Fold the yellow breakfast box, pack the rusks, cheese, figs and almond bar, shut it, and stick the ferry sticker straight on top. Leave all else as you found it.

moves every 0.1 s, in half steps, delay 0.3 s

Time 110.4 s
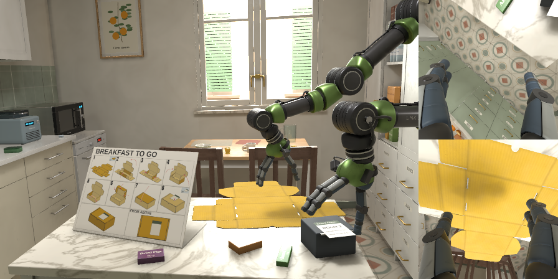C510 R559597573500600500404500472126t500425646i512574647m488574647e622511586 L569584451454588487584548524126t500575645i512426647m488426647e664522478

R504496501 L503498500
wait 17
R504498501500502500500t500501500i500499500m500499500 L501498504500498500500t500499500i500501500m500501500
R503500506500510503500t500509500i500491500m500491500 L498498518501490504500t500491500i500509500m500509500
R501504510499522507500t500512500i500488500m500488500 L491496540501478507500t500488500i500512500m500512500
R498510518499536513500t500511500i500489500m500489500 L487496569503464514500t500489500i500511500m500511500
R496512524497550514500t500510499i500490499m500490499 L484496595504450516500t500489500i500511500m500511500
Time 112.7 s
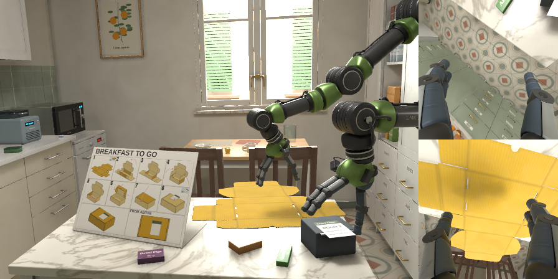C510 R559597573500600500404500472126t500425646i512573647m488573647e622511586 L569584451454588487584548525126t500575645i512426647m488426647e664522478

R496514530497560514500t500511500i500489500m500489500 L488496613508442517500t500489500i500511500m500511500
R498512533496564513500t500511500i500489500m500489500 L494496622513438516500t500489500i500511500m500511500
R504508533494566511500i500496500m500496500 L506498626517436514500t500489500i500511500m500511500
R508504531494566511500t500507500i500494500m500494500 L518500629523436511500t500497500i500502500m500502500
R515500530493566507500t500502500i500498500m500498500 L529500632525438509500t500487500i500510500m500510500
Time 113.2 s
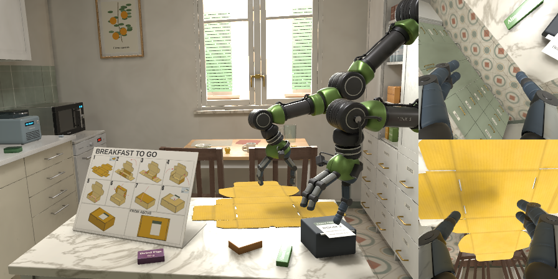C510 R558599576493600500400493498097t500442646i512556647m488556647e626516590 L566584464452584476571553546097t500558646i512444647m488444647e666525485

R521498527491566506500t500504500i500496500m500496500 L537502632527440504500t500499500i500501500m500501500
R527494527490566501500t500508500i500494500m500494500 L546502632528442500500t500488499i500510500m500510500
R532490524489566500500t500519498i500486499m500486499 L552502629530446496500t500503500i500499500m500499500
R537484523487564496500t500503500i500497500m500497500 L557502626533448493500
R544480519484564493500t500494500i500503500m500503500 L560500623533452490500
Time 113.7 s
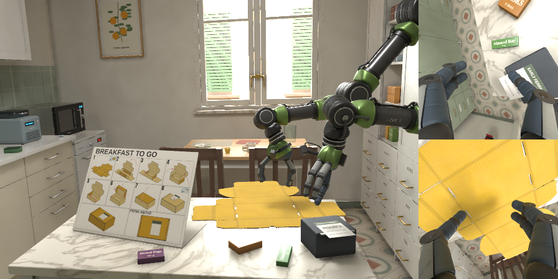C510 R559601583487599501411488544080t500451646i512548647m488548647e636526597 L570584491459585468538548579071t500544646i512455647m488455647e673531496

R549476516482564490500i500506500m500506500 L564500622533454487500
R557472512480562489500 L569498621533456485500
R561464507477560486500 L571496618533458482500
R566458505476560484500 L574494615533460482500
R572452499473558481500 L577492612531464480500
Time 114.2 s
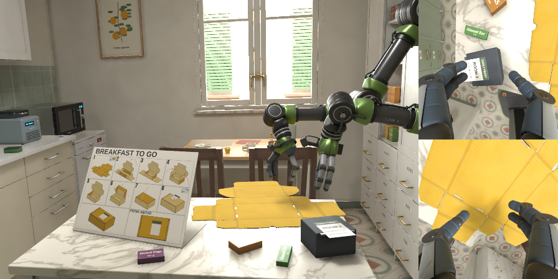C510 R566598588490599498440496580072t500455646i512544647m488544647e648534602 L581585517474593474508529596074t500546646i512455647m488455647e680535502

R575448493473554479500 L577490606530466479500
R568452492475544480500 L567490591526472480500
R557460492480534483500 L553490571523478483500
R535474493487522490500 L534494543514486489500
R518486496
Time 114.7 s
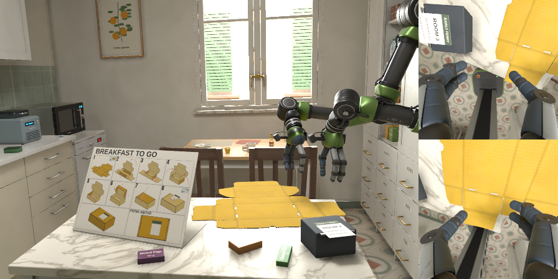C510 R579590588497599483479516597075t500453646i512545646m488545646e664541605 L596584541492599491482508598075t500547646i512455647m488455647e687538507

L507498507
L503498500
hold
hold
hold
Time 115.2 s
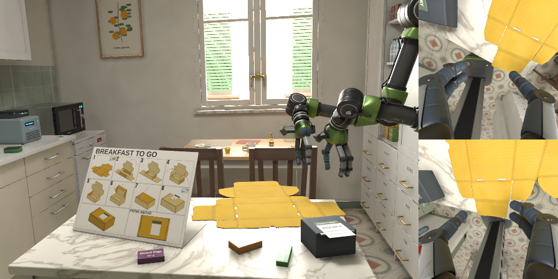C510 R587584587501597474496526597075t500453646i512545646m488545646e671543605 L603583551501600500473501596075t500547646i512455647m488455647e689539508

hold
R506498497 L506496497
hold
hold
hold
hold
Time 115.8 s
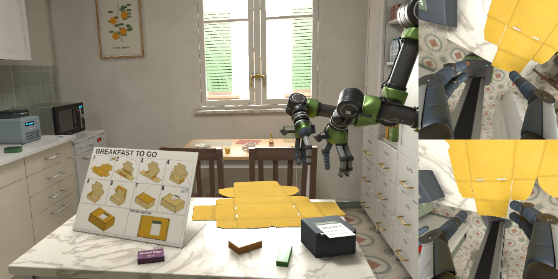C510 R587584587501597474496526597075t500453646i512545646m488545646e671543606 L604583551501600500473500596075t500547646i512455647m488455647e689539508

B500498501
B498493505
B496486511
R503498503 B494478516
B493470521
B491463526
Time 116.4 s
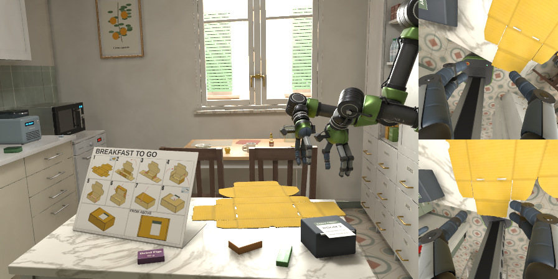C510 R587584587501597475495525597075t500453646i512545646m488545646e671543606 L604583551501600500472500596075t500547646i512455647m488455647e690539508

B490457531
L500500503 B489452535
B488447538
B487443541
R501498501 B487440543
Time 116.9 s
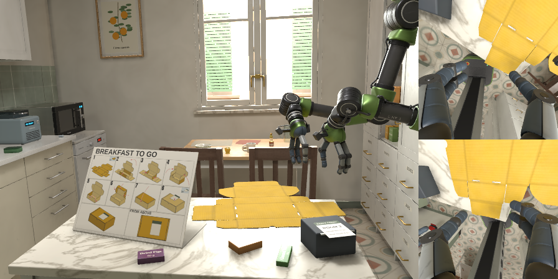C510 R583584593504597475486526596075t500453646i512545646m488545646e666544618 L603582559501600500463500593075t500547646i512455647m488455647e693539523

B487438545
B487436546
B486436546
B486438545
B487440543
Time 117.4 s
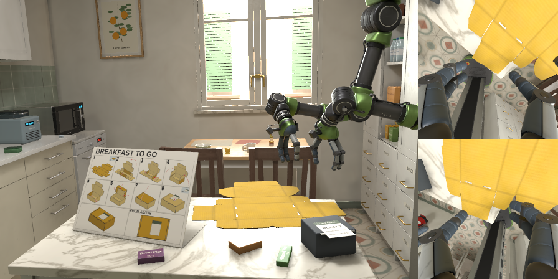C510 R575584602508597476471526592075t500453646i512545646m488545646e653543639 L601583571501600500449500586075t500547646i512455647m488455647e695539549

B487442541
B488446539
B489451536
B490457531
B491463527
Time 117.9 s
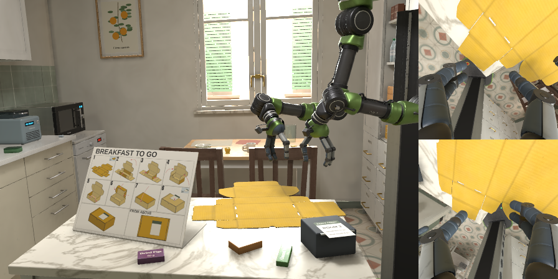C510 R566584609512597477457526587075t500453646i512545646m488545646e636543659 L596583583501600500435500576075t500547646i512455647m488455647e692539577

B493470522
B494476517
B496484511
B498492506
B500496503
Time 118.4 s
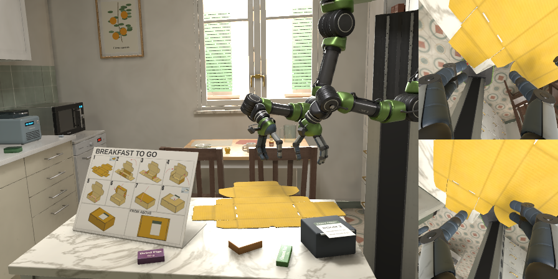C510 R559584613514597478448526582075t500453646i512545646m488545646e624543671 L592583591501600500428501569075t500547646i512455647m488455647e689539595

B500493506
B501487512
B501480517
B502473522
B503466528
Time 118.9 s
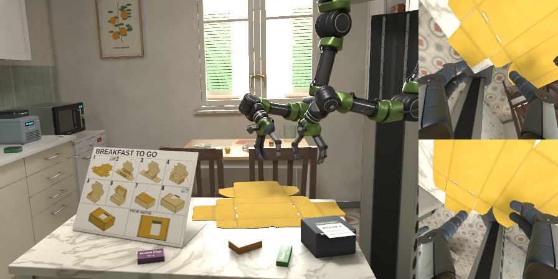C510 R558584612514597479446525580075t500453646i512545646m488545646e620544673 L591583591501600501426500567075t500547646i512455647m488455647e687539599

B504460533
B504455537
B504451541
B505447545
B506444548
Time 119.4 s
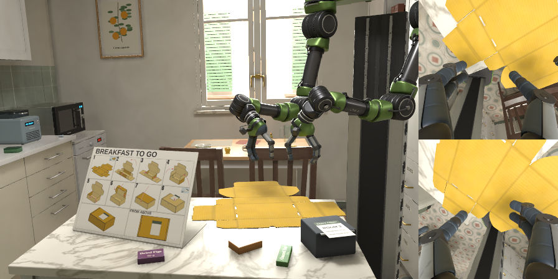C510 R549584610516597480438526574075t500453646i512545646m488545646e606543675 L584583592501600500420500560075t500547646i512455647m488455647e680539608

B507441550
B507439552
B506437553
B506437554
B507437553
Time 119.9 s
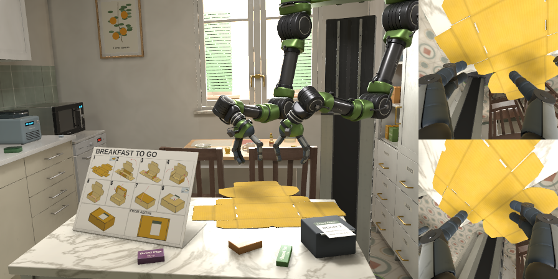C510 R536584602520597483426526563075t500453646i512545646m488545646e581543676 L573583590501600501411500545075t500547646i512455647m488455647e665539622

B507438552
B506440550
B506443549
B506446546
B505450542
